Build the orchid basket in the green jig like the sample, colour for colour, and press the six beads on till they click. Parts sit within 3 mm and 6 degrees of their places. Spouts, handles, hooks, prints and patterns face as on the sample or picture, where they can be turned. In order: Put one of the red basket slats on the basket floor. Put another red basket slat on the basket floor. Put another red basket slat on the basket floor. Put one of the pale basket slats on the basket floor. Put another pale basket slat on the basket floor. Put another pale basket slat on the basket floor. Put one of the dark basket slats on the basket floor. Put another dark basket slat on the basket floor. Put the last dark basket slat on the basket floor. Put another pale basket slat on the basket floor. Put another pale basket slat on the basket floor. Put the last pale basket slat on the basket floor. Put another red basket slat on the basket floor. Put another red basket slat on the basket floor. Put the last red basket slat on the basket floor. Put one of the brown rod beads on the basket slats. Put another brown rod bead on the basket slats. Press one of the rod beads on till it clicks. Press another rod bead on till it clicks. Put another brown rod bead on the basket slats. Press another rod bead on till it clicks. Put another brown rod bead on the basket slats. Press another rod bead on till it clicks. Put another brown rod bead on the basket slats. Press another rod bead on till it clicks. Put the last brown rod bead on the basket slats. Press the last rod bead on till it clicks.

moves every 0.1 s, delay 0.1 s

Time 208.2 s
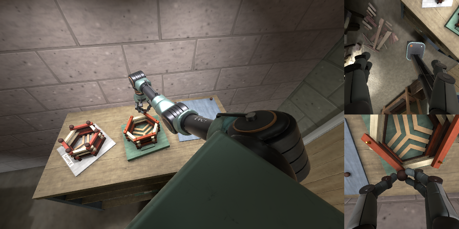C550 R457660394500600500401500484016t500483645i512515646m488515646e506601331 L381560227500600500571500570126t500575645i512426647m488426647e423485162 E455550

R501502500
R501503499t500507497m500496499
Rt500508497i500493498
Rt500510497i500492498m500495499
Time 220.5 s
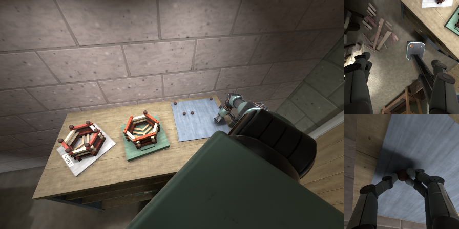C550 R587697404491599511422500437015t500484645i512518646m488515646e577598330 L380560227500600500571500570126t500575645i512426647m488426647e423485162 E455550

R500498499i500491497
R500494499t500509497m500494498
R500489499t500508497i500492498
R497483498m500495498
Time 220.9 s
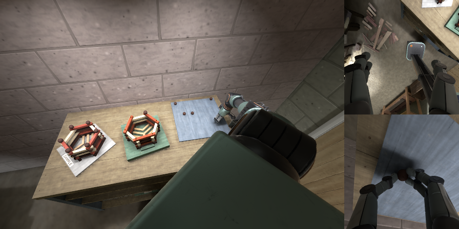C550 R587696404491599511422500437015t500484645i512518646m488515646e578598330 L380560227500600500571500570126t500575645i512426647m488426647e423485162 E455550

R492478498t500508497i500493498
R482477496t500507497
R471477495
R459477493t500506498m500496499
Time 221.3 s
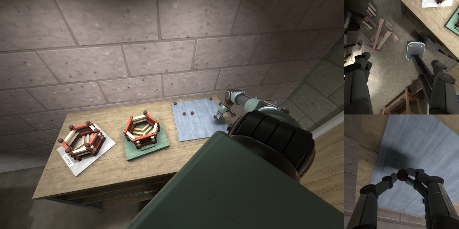C550 R583688403492599511422500437015t500484645i512518647m488515646e587592326 L380560227500600500571500570126t500575645i512426647m488426647e422485162 E455550

R450478493i500494498
R445478492
R442478492
R443478492
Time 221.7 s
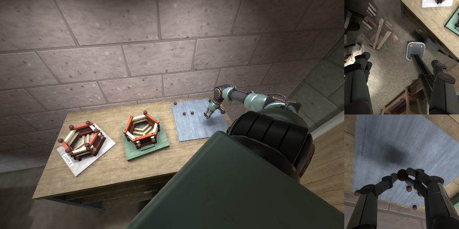C550 R559677400492599511422501437016t500484645i512518647m488515646e591587327 L380560227500600500571500571126t500575645i512426647m488426647e423485162 E455550

R443478492
R442478492
R443478492
R442478492
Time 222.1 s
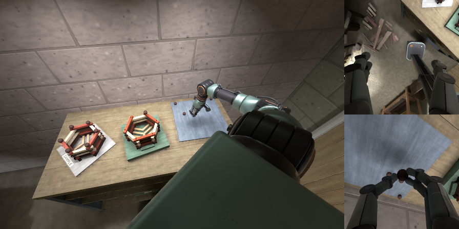C550 R537669398492599511422500437016t500484645i512518647m488515646e586594327 L380560227500600500571500570126t500575645i512426647m488426647e423485162 E455550

R443480492
R443481492
R442482492
R441484492
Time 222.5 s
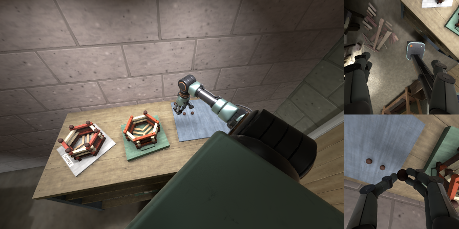C550 R511661394491599511422500437016t500483645i512518647m488515646e568607327 L380560227500600500571500570126t500575645i512426647m488426647e423485162 E455550

R441486493
R440488493
R440490493
R439492493
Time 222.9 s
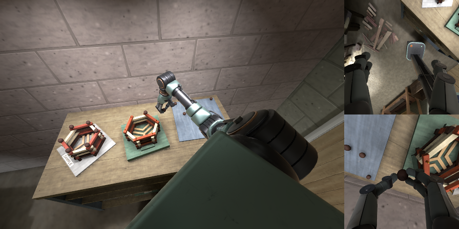C550 R485655392491599511422500437016t500484645i512518647m488515646e540615326 L380560227500600500571500570126t500575645i512426647m488426647e423485162 E455550

R440494493
R442498494
R442501494
R447505495
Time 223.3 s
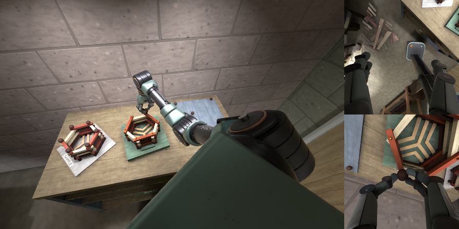C550 R455653389492599510422500437016t500484645i512518647m488515646e508609323 L381560227500600500571500570126t500575645i512426647m488426647e424485162 E455550

R455509496
R465510498
R475509498
R486505499
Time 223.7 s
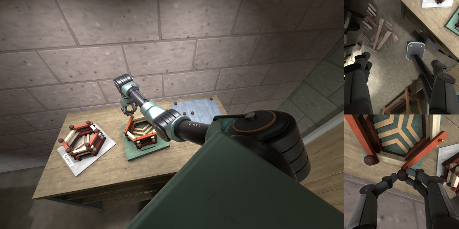C550 R437656388492599511422500437016t500484645i512518647m488515646e497601324 L381560227500600500571500570126t500575645i512426647m488426647e424485162 E455550

R493503499
hold
R501499499
hold
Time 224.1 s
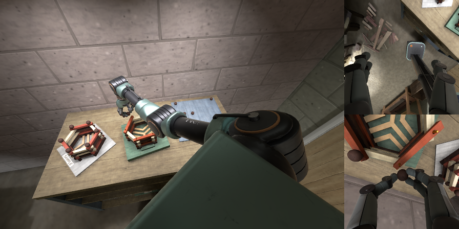C550 R432658387491599511422500437016t500484645i512518647m488515646e493597324 L381560227500600500571500570126t500575645i512426647m488426647e424485161 E455550

hold
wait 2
R503499500
hold
hold
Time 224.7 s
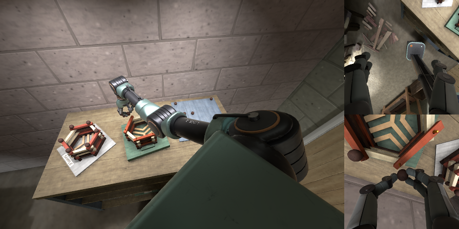C550 R432659387491599511422500437016t500484645i512518647m488515646e494597324 L381560227500600500571500570126t500575645i512426647m488426647e424485161 E455550

hold
R505499497
R508499495
R509501495
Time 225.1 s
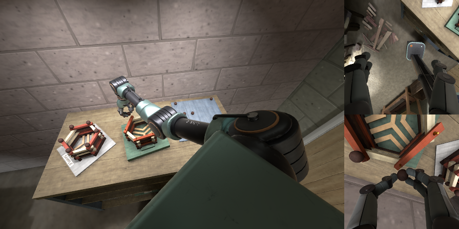C550 R434659386491599511422500437016t500484645i512518647m488515646e495600323 L381560227500600500571500570126t500575645i512426647m488426647e424485161 E455550

R507501496
R505502497
R503502499
R502502500
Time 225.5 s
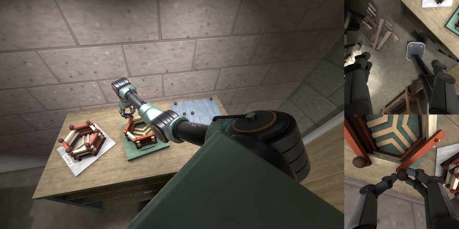C550 R435660386491599511422500437016t500484645i512518647m488515646e496602322 L381560227500600500571500570126t500575645i512426647m488426647e423485161 E455550

R501503499
R501503499
R502502499
R502501499
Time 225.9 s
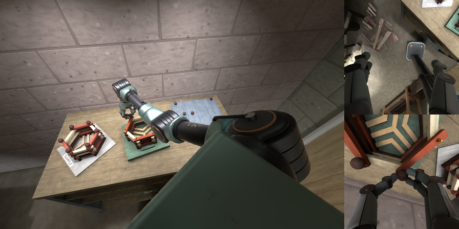C550 R436661386491599511422500437016t500484645i512518647m488515646e497602322 L381560227500600500571500570126t500575645i512426647m488426647e424485161 E455550

hold
hold
hold
R501502499t500512496i500489496m500491497
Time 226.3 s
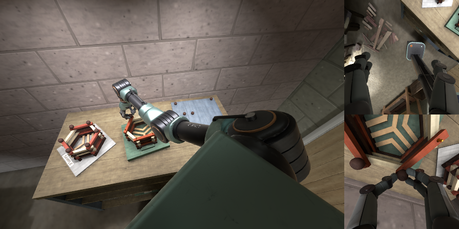C550 R436661386491599511422500437016t500484645i512518647m488515646e497602322 L381560227500600500571500570126t500575645i512426647m488426647e424485161 E455550

R502505499t500520490i500482492m500485493
R502508499t500521490m500484493
R502510499t500523489i500481492m500483493
R502511498i500481492m500484493
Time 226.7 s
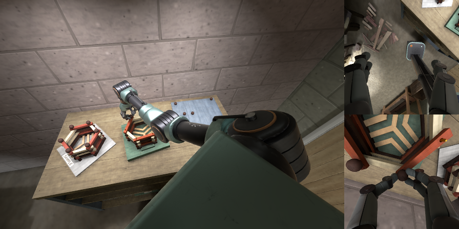C550 R435664386491599511422500437013t500484645i512516646m488514645e497602322 L381560227500600500571500570126t500575645i512426647m488426647e424485161 E455550

R502514498t500523489
R502516498
R502517498t500523488i500482493m500484493
hold
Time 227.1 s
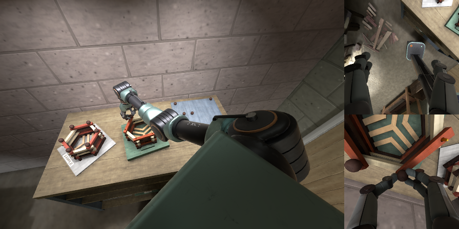C550 R434665388490599512422500437013t500485644i512517645m488513645e495601324 L380560228500600500571500570126t500575645i512426647m488426647e422485163 E455550

R503515498
hold
hold
hold
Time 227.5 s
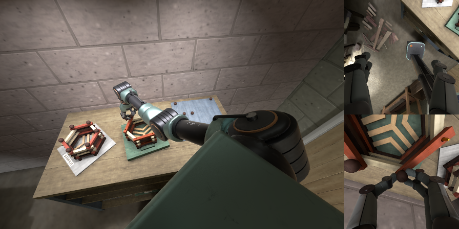C550 R434665387490599512422500437013t500483645i512516644m488511644e495601324 L380560228500600500571500571126t500575645i512426647m488426647e423485164 E455550

R504508498
R504502498
R503499498
R503496498
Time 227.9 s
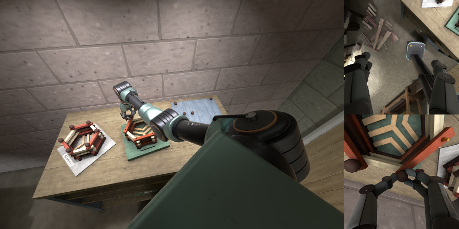C550 R435665386491599511422500437013t500484645i512516645m488512644e496601323 L380560227500600500571500571126t500575645i512426647m488426647e423485162 E455550

hold
R503496498
hold
hold
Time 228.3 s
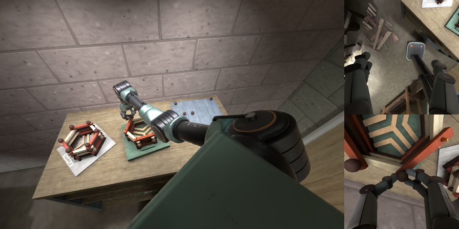C550 R436664385491599511422500437013t500484644i512517645m488512644e497602322 L381560227500600500571500570126t500575645i512426647m488426647e424485161 E455550

hold
R502497499
R502495499
R502498499
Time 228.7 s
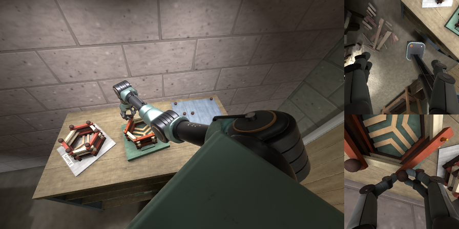C550 R436663385491599511422500437013t500484644i512517645m488512644e497602322 L381560227500600500571500570126t500575645i512426647m488426647e424485161 E455550

R502502500
R502507499
R502511499
R503513498
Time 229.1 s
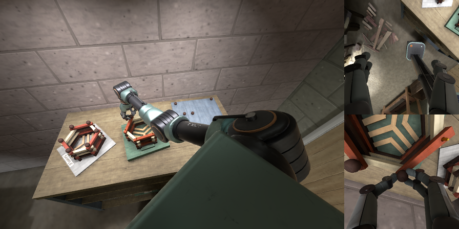C550 R435665386491599511422500437013t500484644i512517645m488512644e497602322 L381560227500600500571500570126t500575645i512426647m488426647e424485161 E455550

R503517498
R503520498
R504521498
R504521498
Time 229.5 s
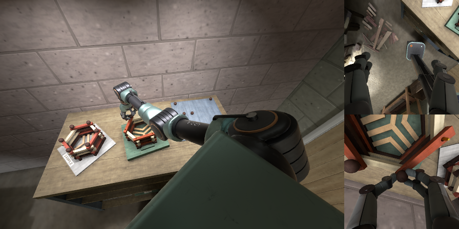C550 R434666388490599512422499437013t500483645i512515643m488511643e494600325 L380560228500600500571500571126t500575645i512426647m488426647e422485164 E455550

hold
hold
Ri500485498
R505518499
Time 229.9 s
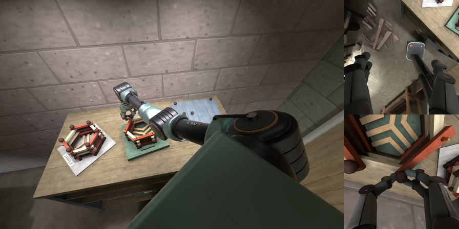C550 R434666388490599511422499437012t500482645i512515642m488509643e495600325 L380560228500600500571500571126t500575645i512426647m488426647e422485164 E455550

R505510499
R505502499
R505499499
R504496498
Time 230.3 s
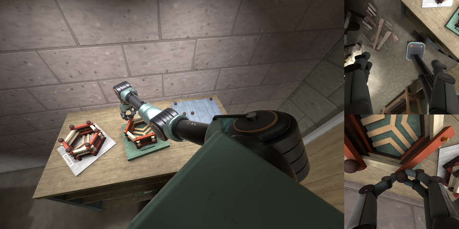C550 R435665386491599510422499437013t500483645i512515643m488510644e496600323 L380560227500600500571500570126t500575645i512426647m488426647e424485162 E455550

R504496498i500483495
hold
R503498498i500481493m500485493
hold
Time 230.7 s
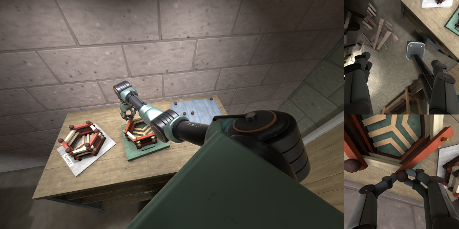C550 R435664386491599511422500437013t500483645i512516645m488511644e497602322 L381560227500600500571500570126t500575645i512426647m488426647e424485161 E455550

hold
Rt500518492i500485495m500489495
Rt500506498i500495499m500496499
Rt500499500i500501500m500501500
Rt500498500i500502500m500502500
Rt500497500i500503500m500503500
